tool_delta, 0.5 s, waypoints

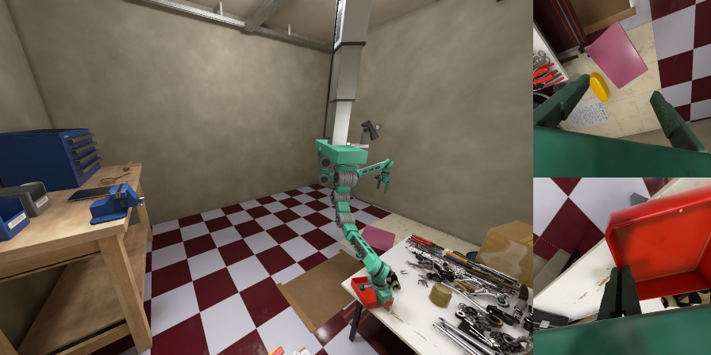R 575 895 649, 26 97 3, -13 0 99, 4. L 1049 626 1501, 0 100 0, 3 0 100, 104. Base. Camera 928, 0 32 95, 100 0 0

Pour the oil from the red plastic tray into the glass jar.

R493500477500500500496 L500500500 B500500500
